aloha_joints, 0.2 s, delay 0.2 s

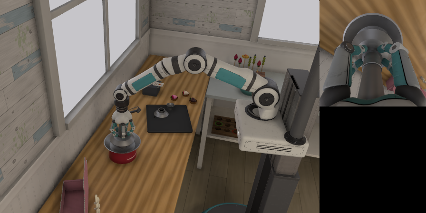R joints 2 64 64 -1 52 -75, 742 -28 935, 1 -1 -100, 28 96 -1, 50, tips 0 -35 146, 31 -11 146, 19 25 147, -19 26 147, -33 -11 146. Torso joints 813. Base. Camera 418 1352 2004, 8 -84 -53, -99 -12 5
[0.038, 1.109, 1.113, -0.012, 0.911, -1.314, 0.31, 0.000, -0.035, 0.146, 0.031, -0.011, 0.146, 0.019, 0.025, 0.147, -0.019, 0.026, 0.147, -0.033, -0.011, 0.146, 0.813, 0.000, 0.000, 0.000]

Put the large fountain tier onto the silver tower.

[0.038, 1.059, 1.131, -0.012, 0.944, -1.305, 0.45, 0.000, -0.046, 0.146, 0.043, -0.014, 0.146, 0.027, 0.037, 0.147, -0.027, 0.037, 0.146, -0.044, -0.015, 0.147, 0.813, 0.000, 0.000, 0.000]
